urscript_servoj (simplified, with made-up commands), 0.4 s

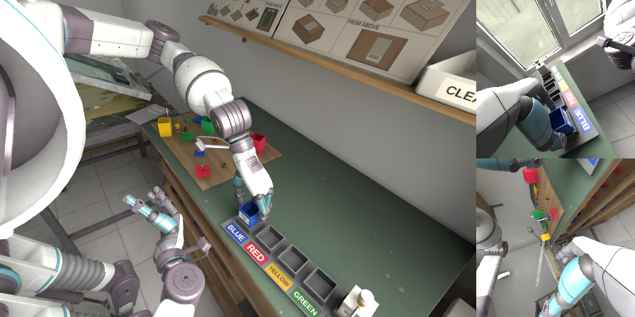R joints -6 44 -32 128 120 -39 37, 224 25 907, -29 82 50, 51 57 -64, 119, tips 21 -14 152, 30 130 154, 6 130 154. L joints 93 31 -101 121 57 -45 15, 460 -124 858, 0 0 -100, -13 99 0, 37, tips 21 -18 153, 22 -98 155, 9 -55 91. Torso joints 493. Base. Camera 171 -463 1395, 45 63 -63, 83 -56 3
right: servoj([-0.1074, 0.7758, -0.5627, 2.2355, 2.0993, -0.6825, 0.6483])
right: rq_move(0)
right: set_thumb([0.021, -0.014, 0.152])
right: set_index([0.030, 0.130, 0.154])
right: set_middle([0.006, 0.130, 0.154])
left: servoj([1.6233, 0.5448, -1.7585, 2.1143, 0.9958, -0.7882, 0.2584])
left: rq_move(175)
left: set_thumb([0.021, -0.018, 0.153])
left: set_index([0.022, -0.098, 0.155])
left: set_middle([0.009, -0.055, 0.091])
set_torso([0.493])
set_base([0.000, 0.000, 0.0000])

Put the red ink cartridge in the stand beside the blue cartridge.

right: servoj([-0.1075, 0.7746, -0.5641, 2.2339, 2.0987, -0.6825, 0.6484])
right: set_middle([0.006, 0.130, 0.155])
left: servoj([1.6524, 0.5776, -1.7269, 2.1548, 0.9939, -0.8250, 0.3281])
left: rq_move(174)
left: set_middle([0.009, -0.055, 0.093])
set_base([0.000, 0.000, 0.0003])
